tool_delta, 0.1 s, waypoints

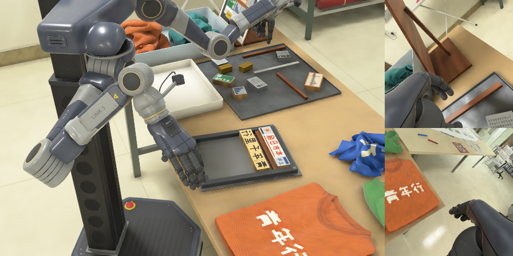R -54 797 911, 0 100 0, 72 0 -69, 96, tips 15 -12 123, 21 106 124, 4 106 125, -13 107 122, -28 104 102. L 260 976 1915, -1 100 -1, 33 -1 -94, 48, tips 15 -15 125, 24 -78 126, 6 -79 125, -10 -40 66, -22 -39 59. Base. Camera 1063, -2 60 80, 100 4 0

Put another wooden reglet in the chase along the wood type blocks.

R500500500500500499500r500500500 L509485523501501495501t500501500i500500500m500500500r500500500l500500499 B500500500
